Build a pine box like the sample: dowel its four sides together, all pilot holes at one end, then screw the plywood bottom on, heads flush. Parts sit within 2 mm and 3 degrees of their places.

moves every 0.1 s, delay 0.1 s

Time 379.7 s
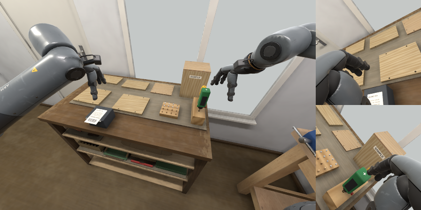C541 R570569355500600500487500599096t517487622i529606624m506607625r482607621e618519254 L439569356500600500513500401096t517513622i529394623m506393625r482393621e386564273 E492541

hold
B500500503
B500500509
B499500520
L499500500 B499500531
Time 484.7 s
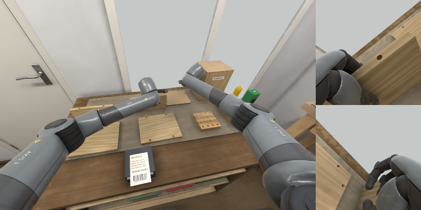C543 R560621428528596508492494599007t517529608i525563609m506544575r487540566e578575314 L490626391500600500517500401013t517469624i525440625m506440626r486440621e431578300 E492543

Lt507453472i498525488m500514493r501508497
Lm500514493r501509496
L500498500t507455473i498526487r501508497
L500491500
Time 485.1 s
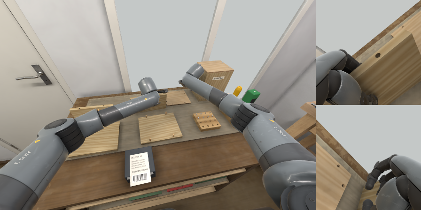C543 R560621427528596508492494599007t517529608i525563609m506544575r487540566e578575314 L490626391500600500517500401009t517466623i525440624m506441625r486441621e431578300 E492543

L500482500
L501471499
L502465497
L503470494
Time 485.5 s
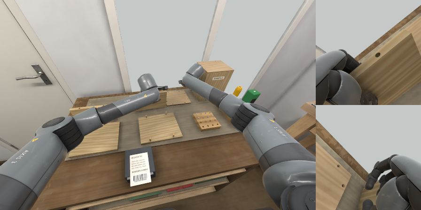C543 R561621427528596508492494600007t517529608i525563609m506544575r487540566e578575314 L490619391501600500517500401009t517466623i525440624m506441625r486441621e430576300 E492543

L506482489500499501500
L515491477500498500500e498499500
L524496466500498500500e499502499
L523500466
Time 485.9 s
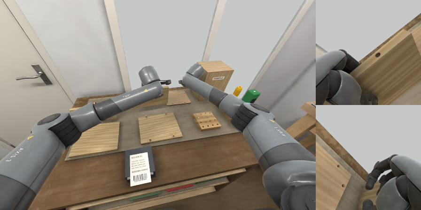C543 R561621427528596508492494600007t517529608i525563609m506544575r487540566e578575314 L494610385501600500519500402009t517466623i525440624m506441625r486441621e429574301 E492543

L518502472499499500500
L510508484
L504511494
L501507499
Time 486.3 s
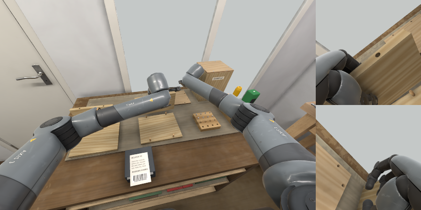C543 R560621428528596508492494599007t517529608i525563609m506544575r487540566e578575314 L501612374500600500520500402009t517466623i525440624m506441625r486441621e429577300 E492543

hold
L500499499
hold
hold
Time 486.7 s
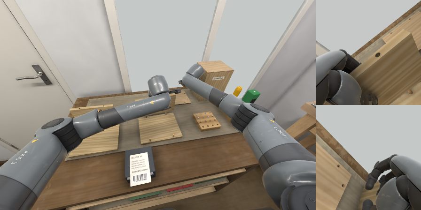C543 R560621427528596508492494599007t517529608i525563609m506544575r487540566e578575314 L502614374501600500520500402009t517466623i525440624m506441625r486441621e430577300 E492543

L499502499502503500500
L499504499503506500500t507456474r501509496
L499505499
L500504499501502500500
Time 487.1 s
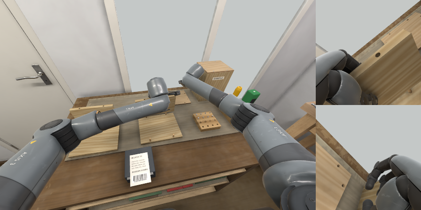C543 R560621427528596508492494599007t517529608i525563609m506544575r487540566e578575314 L501615374501600502516502401009t517466623i525440624m506441625r486441621e428578299 E492543

L501504499
L501504499
L500506499
L500508499
